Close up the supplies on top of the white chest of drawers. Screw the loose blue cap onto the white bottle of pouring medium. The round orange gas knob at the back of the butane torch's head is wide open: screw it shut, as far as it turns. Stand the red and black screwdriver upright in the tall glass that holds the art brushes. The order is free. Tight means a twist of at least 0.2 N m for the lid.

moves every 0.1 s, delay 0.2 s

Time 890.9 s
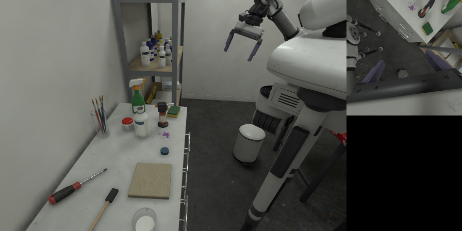C534 R577553449473596497426481565110e657558444

hold
R498502500502500500500
R494505500504499500492e503496495
R487509499509498501500e507491487
R480515497515497501492e508488483
R473520496520495502500e504493491
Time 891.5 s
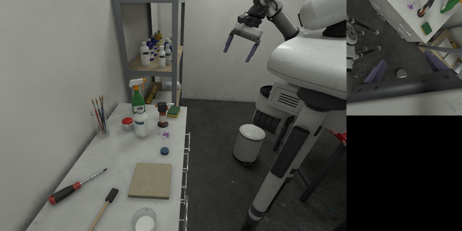C534 R575554449473596501425478563102e658557443

R467524496523494504494e498498500
R462524498523493505500e495500506
R458523502521493506494e488500512
R454520508518493507500e481500518
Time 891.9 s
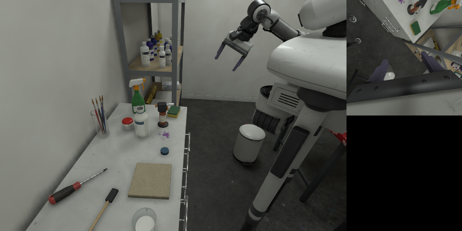C534 R564562447469592524423461550088e659554439

R451516515516494507495e475500524
R448511517514494507500e463506534
R445508515513494507494e455511539
R443507506511492506500e451510535
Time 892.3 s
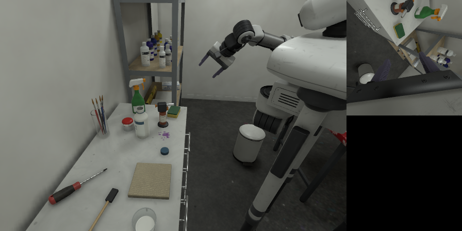C534 R542571452457577547423442527077e651553446

R444506494508491506494e447511532
R448507480506489504500e450505524
R453509468504486502500e452501516
R462510458501485500500e455502513
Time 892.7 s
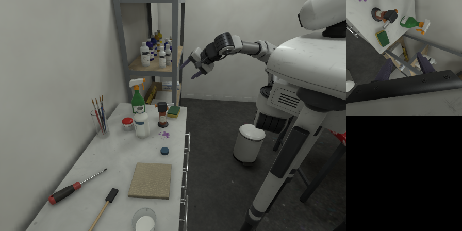C534 R518575452445566551426433508065e631557461

R473511452498485497500e459500509
R485515450495485492500e463501506
R497520450493485487500e460511508
R503528453492486484500e459514507
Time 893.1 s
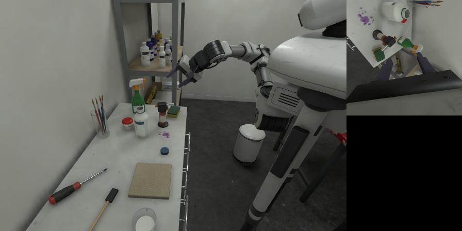C534 R505579437437567540425434493065e611557467

R502536457492487481500e460509504
R496542461492488479500
R489546466493488479500
R484547469494489479500
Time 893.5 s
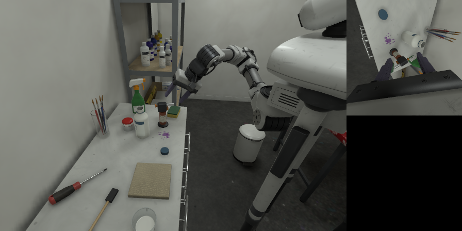C534 R504593414452586517413455481065e594560469

R482547470495489478500
R483543472496490479500
R486537476497492482500
R489527482498494486500
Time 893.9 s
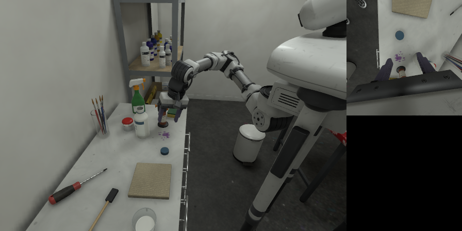C534 R497613400481598503407483468065e571563466

R493517488499495491500
R497509493500497495500
hold
hold
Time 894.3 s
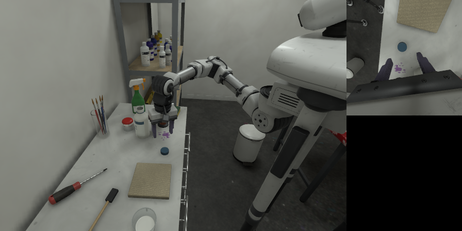C534 R493624393500600500408500460065e554568460

hold
hold
R500509501
R501520502500500501497
R502535504
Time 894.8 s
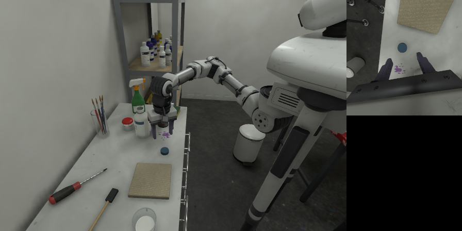C534 R493624393500600500408500460065e553569460

R504546505
R503546504
R502539502
R501526501500501500500
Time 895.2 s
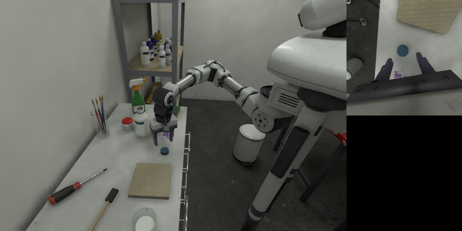C534 R494638394500600500408500460062e554575462

R500514500
R500505500
R500501500500500500497
R500499500500500500460
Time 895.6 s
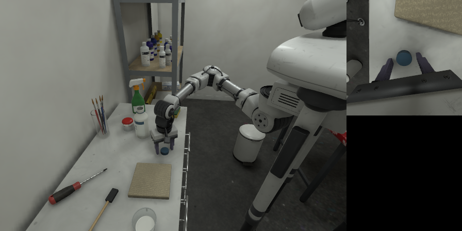C534 R495650395500600500408500461062e553581463

R500500500500500500460
R500500500500500501460
R500500500500500500460
R500500500500500500490
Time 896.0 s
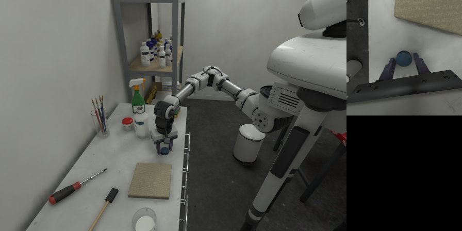C534 R495650395500600500408500461049e553581463

R500500500500500500490
R500500500500500500490
hold
hold
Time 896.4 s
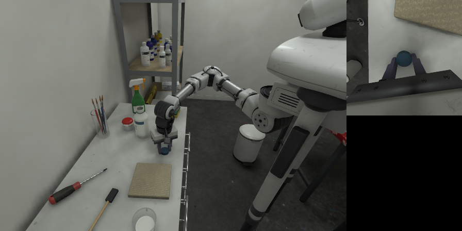C534 R495651395500600500408500461039e553581463

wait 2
R500495500
R500489501500499500500
R499479502500498500500
R497470503500496500500
R493459505500493499500
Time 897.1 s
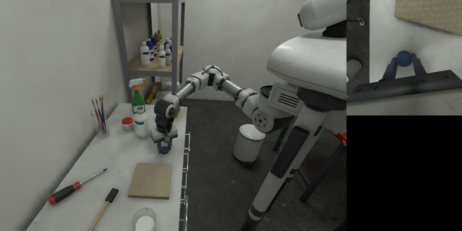C534 R495648395499600500408499460039e553580463

R491451508500491499500
R490448509500490500500e502484497
R488448511500488500500
R486450513500486500500
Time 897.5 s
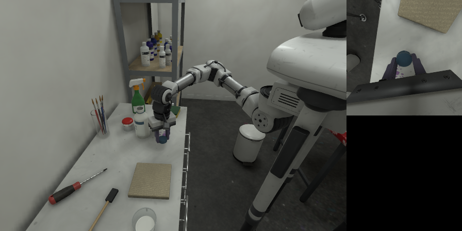C534 R492634397500600500412500453039e555572462

R484454515500485500500
R480464520500481500500
R475475526501475500500
R470485532501470500500
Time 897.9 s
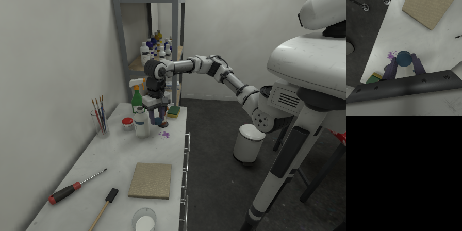C534 R486610403500600499424499435039e555566460

R467491536501467500500
R469493535501469500500e490495491
R474493530501473500500e492489490
R482493522501481501500e494493493
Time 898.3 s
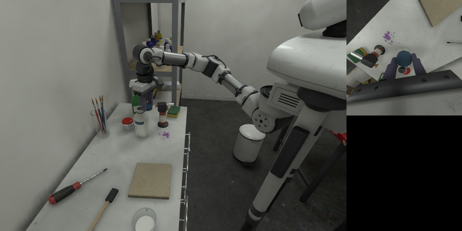C534 R473601417500600499458499409039e550567457

R489496514501488501500
R495499507
hold
R499500500500500500500
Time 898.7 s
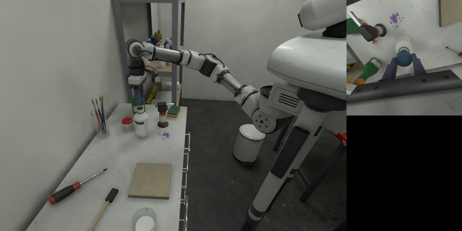C534 R465599427500600499487499401039e547565454

hold
hold
R500505500
R499511499
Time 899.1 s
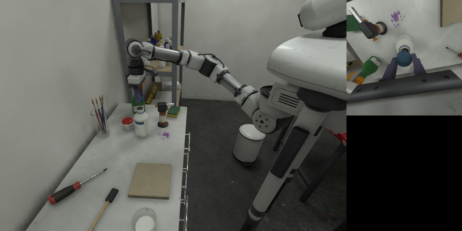C534 R465599427500600500489500401039e547565454

R498518500
R498522500
R498520499
R499515500
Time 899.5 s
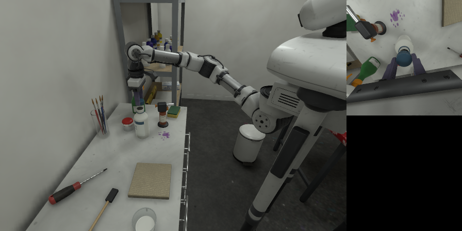C534 R464603427500600500488500401039e547567455

R500509500
R500505500
R500502500
hold
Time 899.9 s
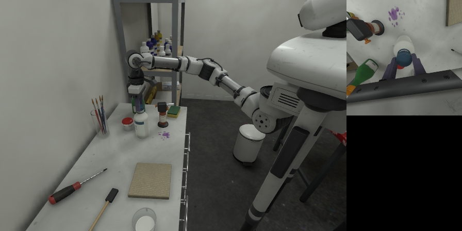C534 R464610427500600500489500401039e547570456

hold
R500501500
R500504500
R500507500501510500500
R500507501500528500500
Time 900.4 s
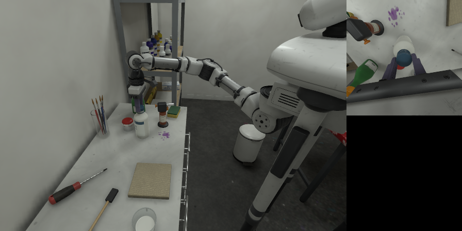C534 R464611427500600499489500401039e547570456

R500509502500541500500
R500509501500546500500
R500510501500547500500
R501510501500547500500
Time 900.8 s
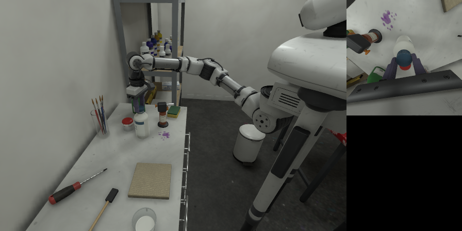C534 R464612427500600500455499411039e547570456

R501511501500546500500
R501511501499546500500
R500511501499547499500
R500511500499547499500
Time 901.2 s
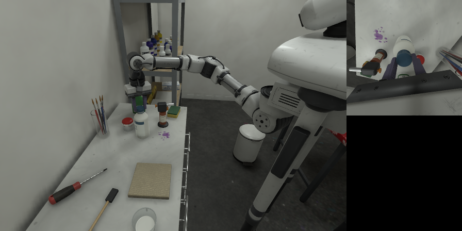C534 R464612427499600500408499461039e548567456

R501511500499546500500
R501511500499546500500
R501511500499546500500
R500511499499546500500
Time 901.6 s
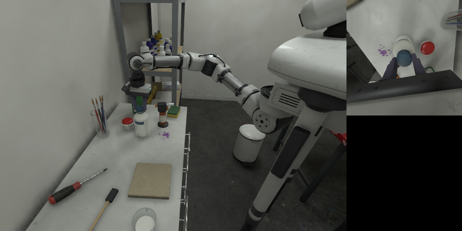C534 R464612427500600501404500529039e549563455

R500511499499547500500
R500510499499547501500
R500510499499546501500
R500511499499546500500
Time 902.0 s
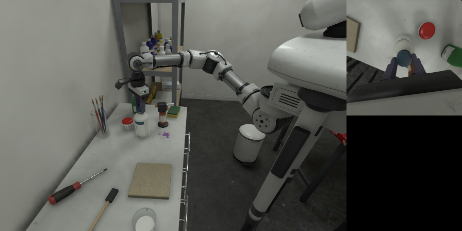C534 R465612427500600501445500583039e550560454

R500511499499546500500
R500511499499546501500
R499511499499546501500
R499511499498547500500
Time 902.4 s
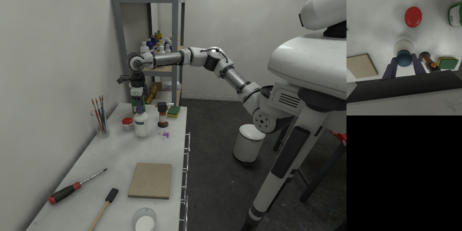C534 R465612427500600501510499599039e551556452

R498511499498547500500
R499511498499546501500
R499511498499539501500
R499510499499521501500
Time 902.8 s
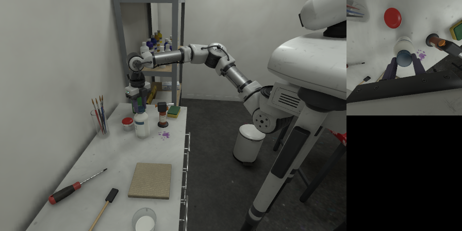C534 R465612427501600501572499570039e551551450

R498511500498507501500
hold
R499510499499500501500
R499511499
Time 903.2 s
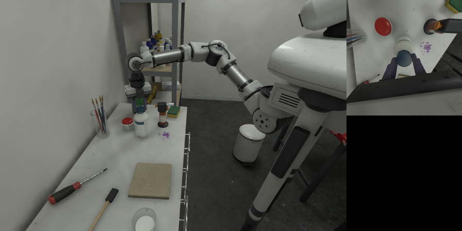C534 R465613426501600501592499540039e551549448

R499514499
R499517499499503501500
R499519499499510501500
R499520500498517501500
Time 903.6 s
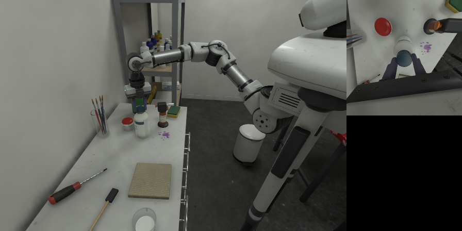C534 R465613426501600501592499540039e551549448

R499521500498520501500
R498521500499520500500
R498522499499518499500
R499522499499516500500
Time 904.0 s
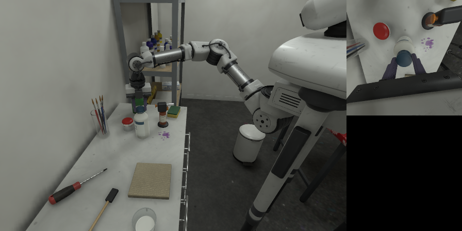C534 R465613426500600501597500523039e552548448

R499522500499514500500
R499522501498513500500
R498522501499512500500
R498522501499510500500
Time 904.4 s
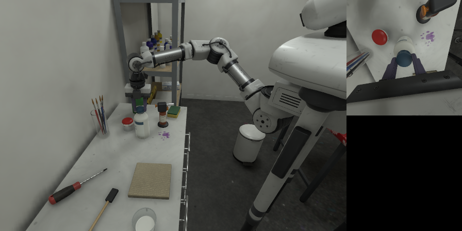C534 R465613426500600501600501496039e551546446

hold
R499522501
hold
hold
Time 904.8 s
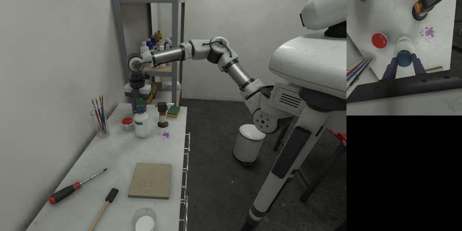C534 R464613426500600501599501484039e551545446

R498501501e500505504
R499499501499501499519e500509507
R500498500e500507506
hold
hold
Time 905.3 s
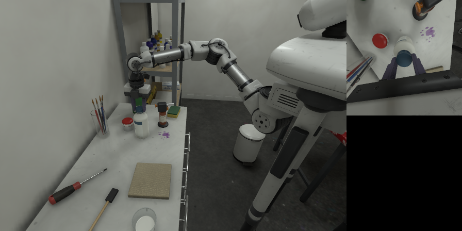C534 R464613426500600500599500483039e551547447

hold
hold
hold
hold
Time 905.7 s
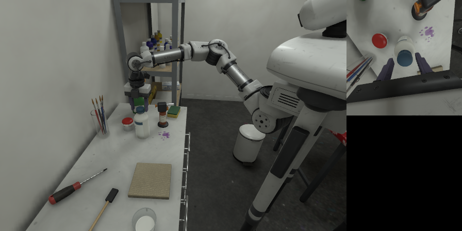C534 R464612426500600500599500483058e551548448

hold
hold
R500496500
R500491501499499500500e501504503
R501487502498495500500e501510508
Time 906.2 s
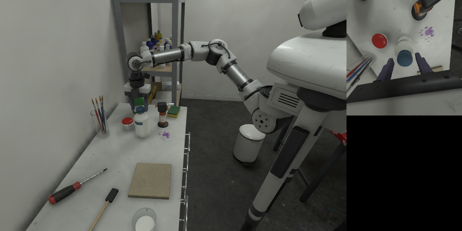C534 R464612426500600500599500483058e551548448

R503485506497490500495e502514511
R505486509496482500500e502525517
R507490512494475500490e501535520
R508495516492470501500e504531518
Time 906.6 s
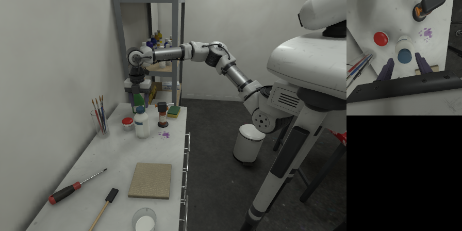C534 R465607427500600497600500491058e552551450

R509498518491467502491e506522514
R509498518491466503500e507518512
R509499517491466504497
R510501517491466506500
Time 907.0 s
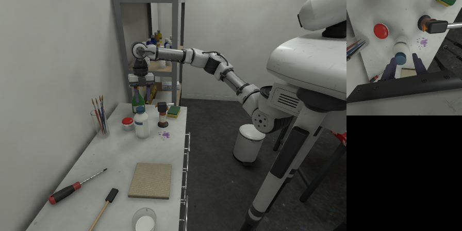C534 R468603434501599486594504534043e554563458

R510501517491466507500
R510503517490467508500e509509507
R510507517490467509500e510507507
R510511517490467510500e511508507
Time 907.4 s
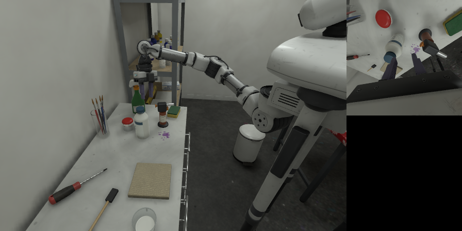C534 R472603441503596473565519574040e557570462

R510515516490468511500e509511507
R509516515491472511500e508509506
R508515513493477510500e507510506
R506511509495483507500e504510504
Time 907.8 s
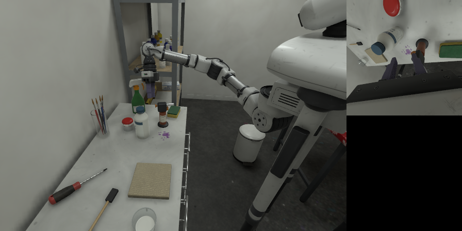C534 R477607448505592460519539590040e561574465

R504507505497489504500
R501503502
R500501501499499501500
hold
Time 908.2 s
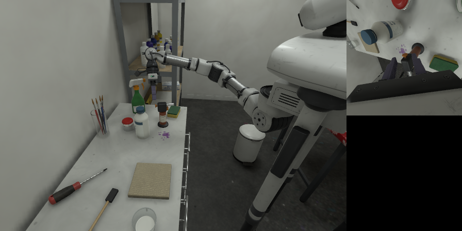C534 R479612452506589454491546588040e563578467

hold
R500506496501501500497
R501512493501501500496
R502518491501501500500
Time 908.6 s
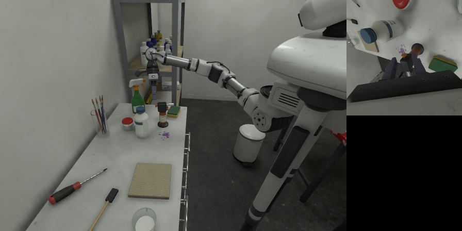C534 R479612453506588453489548587040e563579467

R501521489500502500500
R501517491500501500497
R501509496
R500503499
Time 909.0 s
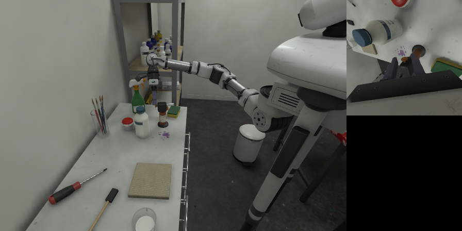C534 R480619448505589454491547588036e565582469

hold
R500500500500500500496
R500500500
R500500500500500500496
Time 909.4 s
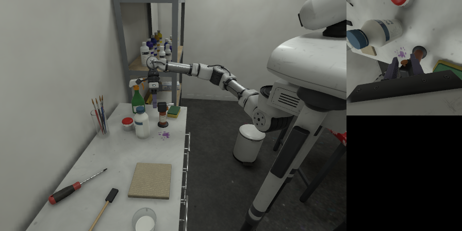C534 R480622447505589454490546588033e566583469

hold
R500500500500500500496
hold
R500500500500500500496
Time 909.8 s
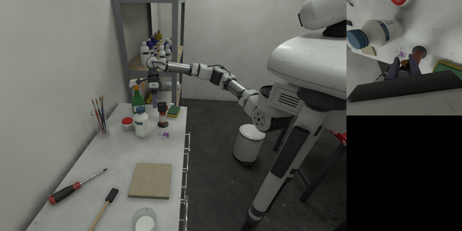C534 R480622447505589454490546588025e566583469

hold
R500500500500500500496
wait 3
R500501500502500500500
R500502500507500500500
